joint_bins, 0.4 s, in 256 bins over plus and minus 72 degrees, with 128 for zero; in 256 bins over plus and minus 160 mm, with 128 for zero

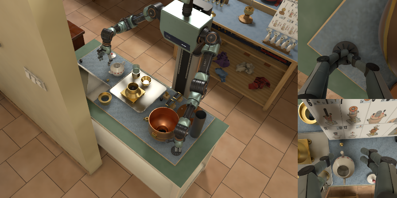R joints 9 48 116 49 -102 110, 472 -394 189, 23 0 -97, -1 -100 0, 65, tips 0 -42 145, 12 40 146, -12 40 146. L joints 51 18 30 11 -82 30, 627 422 35, 0 0 -100, -71 -71 0, 0, tips 0 8 146, 12 -5 146, -12 -12 147. Torso joints 739. Base. Camera 1416 773 1664, -48 -37 -80, -65 76 4

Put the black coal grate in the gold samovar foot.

128 128 128 128 128 128 131 128 128 128 128 128 128 128 128 128 124 129 142 129 118 130 0 128 128 128 128 128 128 128 127 128 128 128 128 128
